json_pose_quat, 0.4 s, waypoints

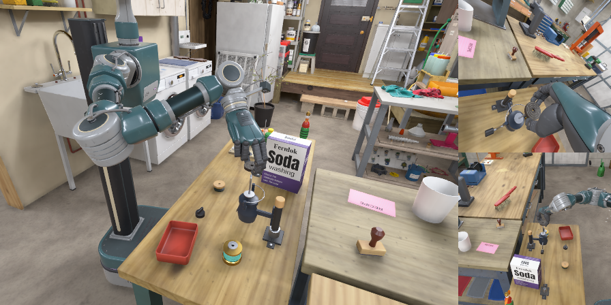R 534 -364 220, 7 -1 -100, 53 -85 4, 36, tips 16 27 124, 24 77 125, 6 78 125, -10 41 58, -22 41 52. Camera 539 -923 558, -10 87 -49, 99 14 5
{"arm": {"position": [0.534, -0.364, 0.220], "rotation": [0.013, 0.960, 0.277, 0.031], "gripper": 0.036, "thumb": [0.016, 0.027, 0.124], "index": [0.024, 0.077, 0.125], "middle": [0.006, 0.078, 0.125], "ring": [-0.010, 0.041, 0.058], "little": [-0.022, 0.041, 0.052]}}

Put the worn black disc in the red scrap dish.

{"arm": {"position": [0.492, -0.387, 0.243], "rotation": [0.013, 0.960, 0.277, 0.033], "gripper": 0.021, "thumb": [0.016, 0.036, 0.122], "index": [0.023, 0.072, 0.125], "middle": [0.006, 0.073, 0.124], "ring": [-0.010, 0.041, 0.057], "little": [-0.021, 0.041, 0.052]}}
